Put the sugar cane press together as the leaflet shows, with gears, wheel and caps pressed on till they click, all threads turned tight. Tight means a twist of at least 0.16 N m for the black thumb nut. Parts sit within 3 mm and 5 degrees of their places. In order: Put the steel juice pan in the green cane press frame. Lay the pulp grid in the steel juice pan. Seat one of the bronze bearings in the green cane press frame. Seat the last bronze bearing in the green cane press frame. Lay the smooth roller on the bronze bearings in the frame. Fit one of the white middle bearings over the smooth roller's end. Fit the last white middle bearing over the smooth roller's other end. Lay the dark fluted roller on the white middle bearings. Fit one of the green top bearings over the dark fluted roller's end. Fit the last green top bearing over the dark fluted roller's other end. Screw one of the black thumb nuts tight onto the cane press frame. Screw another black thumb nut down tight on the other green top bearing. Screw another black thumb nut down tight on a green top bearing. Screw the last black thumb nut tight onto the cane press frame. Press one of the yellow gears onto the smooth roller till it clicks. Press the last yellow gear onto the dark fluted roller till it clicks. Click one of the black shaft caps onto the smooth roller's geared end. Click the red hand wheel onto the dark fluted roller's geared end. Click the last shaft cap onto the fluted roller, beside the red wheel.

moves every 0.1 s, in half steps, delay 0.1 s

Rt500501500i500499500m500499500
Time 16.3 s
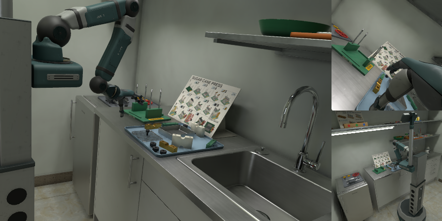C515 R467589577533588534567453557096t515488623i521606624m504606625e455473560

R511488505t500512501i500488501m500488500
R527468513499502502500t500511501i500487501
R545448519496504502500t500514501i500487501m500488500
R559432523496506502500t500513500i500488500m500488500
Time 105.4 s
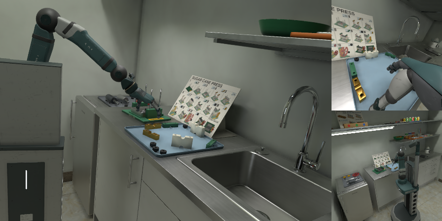C515 R489589570520589541590500456096t515488623i521606624m504607625e377498550

B542497428
B539497435
B535497440
B531498447
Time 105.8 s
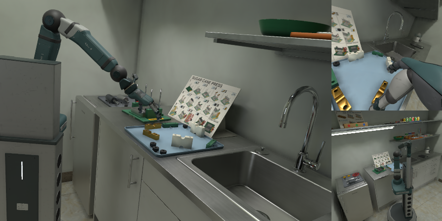C515 R491589560529589536578500438096t515488623i521606624m504607625e377498565

B526498457
R500500500 B521498465
B516499474
R500500500 B510499483
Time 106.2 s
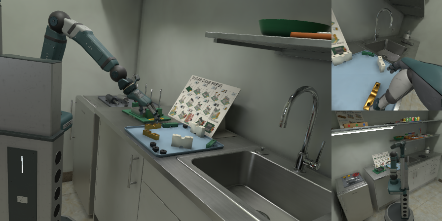C515 R491589554534589532569500427096t515488623i521606624m504607625e379498575

hold
hold
hold
hold
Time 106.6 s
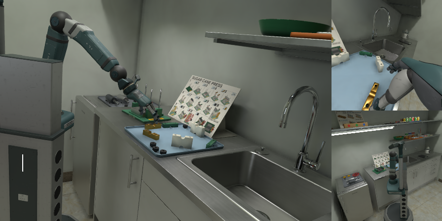C515 R491589553534589531567500426096t515488623i521606624m504607625e379498577

hold
B500500500
hold
hold
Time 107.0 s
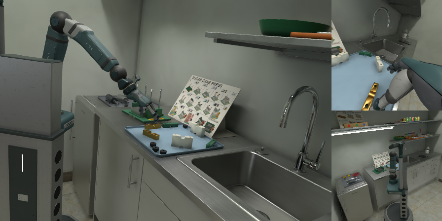C515 R491589553534589531567500426096t515488623i521606624m504607625e379498577

hold
E488502
E462508
E430514
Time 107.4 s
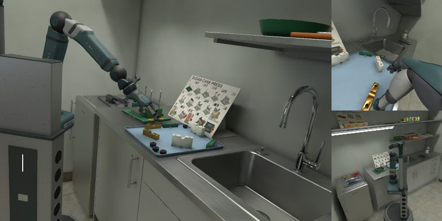C515 R491589553534589531567500426096t515488623i521606624m504607625e379498577

E407519
E403519
E421515
hold
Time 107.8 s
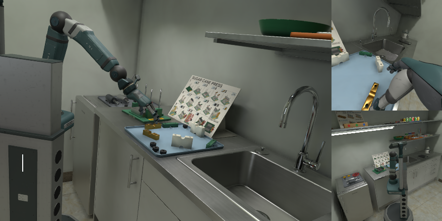C515 R491589553534589531567500426096t515488623i521606624m504607625e379498577

hold
hold
hold
hold
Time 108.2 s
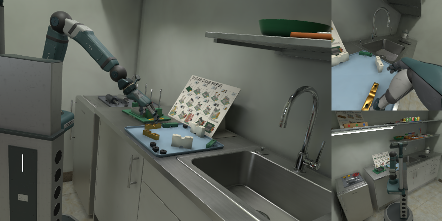C515 R491589553534589531567500426096t515488623i521606624m504607625e379498577

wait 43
R504528507500498500500
R510554517500496500500
R513568520499494502500
R513566520499494502500
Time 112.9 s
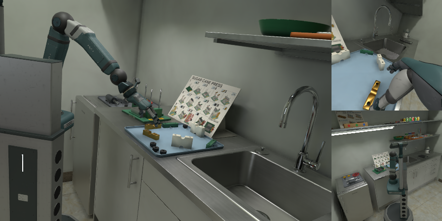C515 R492595554534589531568500427096t515488623i521606624m504607625e383498576

R511558520500494500500
R512546518
R511538513500496500500
R510530511
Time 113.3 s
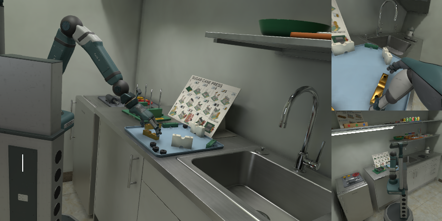C515 R494607558532589532571500429096t515488623i521606624m504607625e393501575

R506518508
hold
hold
hold
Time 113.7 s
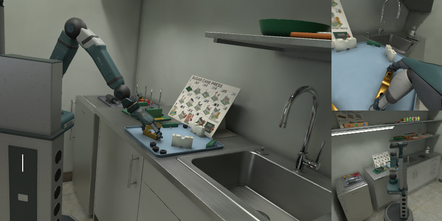C515 R496611560531589533572500430096t515488623i521606624m504607625e397503574

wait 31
Rt500508502i500494502m500495500
Rt500510502i500490502m500488500
Rm500488500
Rt500503500i500498500m500495500
Rt500515502i500493501
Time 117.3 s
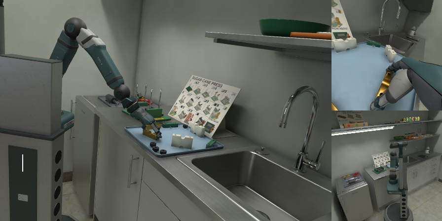C515 R496611560531589533572500430090t515494624i521599626m504599625e396503574

Rt501533501i499482502m500492500
Rt502549498i499471502m500485500
Rt502547497i499471502
Rt502547495i499469500m500483499
Rt502546495m500482499
hold
R500496500
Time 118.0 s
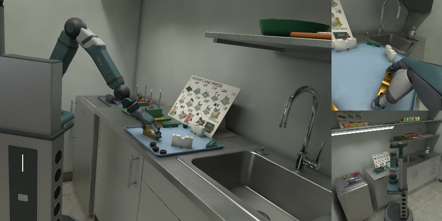C515 R496611560531589533572500430086t515498625i521598626m504599625e396503574

R500492500
hold
hold
hold
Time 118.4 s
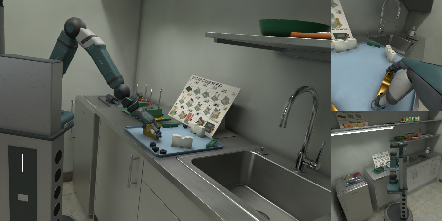C515 R496611560531589533572500430086t515498625i521598625m504599625e396502574

R500482500
R501466502
R511448513500496500500
R523436529500492500500
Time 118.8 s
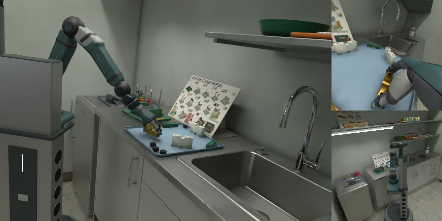C515 R496606560531589533572500430086t515498625i521598625m504599625e394501575

R538440551500488500500
R550448571500484500500
R553454582500482500500
R552456586501482498500
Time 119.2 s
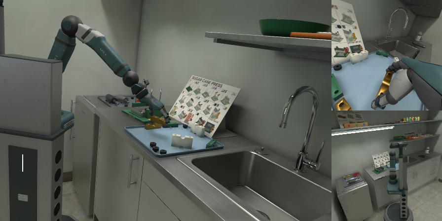C515 R505594572528589536578501438086t515498625i521598625m504599625e392501578

R547454589501482498500
R542454590500482500500
R540456591500482500500
R538456593501482498500
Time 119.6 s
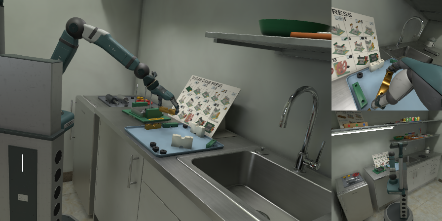C515 R514585590523589539586501449086t515498625i521598625m504599625e396502581

R533458596501482498500
R528458596501484498500
R526458598501484498500
R523456599500484500500
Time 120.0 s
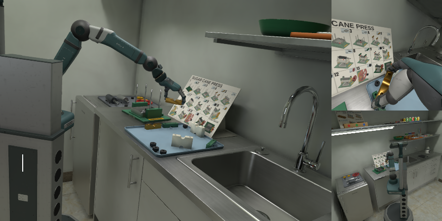C515 R521577610518589541592500460086t515498625i521598625m504599625e400504585

R520458598500484500500
R515458599501484498500
R511460600501484498500
R509460600502486501500
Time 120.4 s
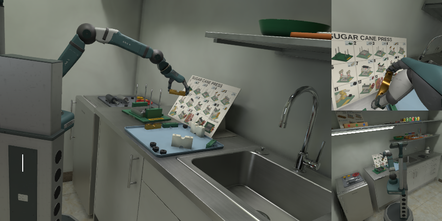C515 R525568631513589543596500472086t515498625i521598625m504599625e405507591

R507460599502486501500
R504462594501486498500
R499468582501486498500
R498472570501490498500
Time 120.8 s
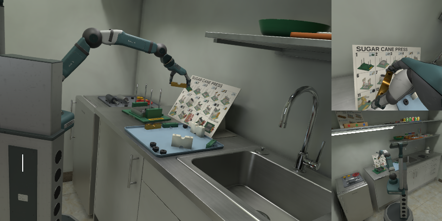C515 R527560651508589544598500482086t515498625i521598625m504599625e410511598

R498478555502492501500
R498484539500494500500
R497490520
hold
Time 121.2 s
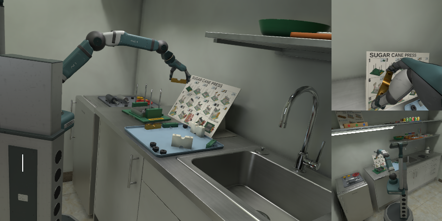C515 R527557661506589545599500487086t515498625i521598625m504599625e413514602

hold
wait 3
B500500501
B498500505
B493500513
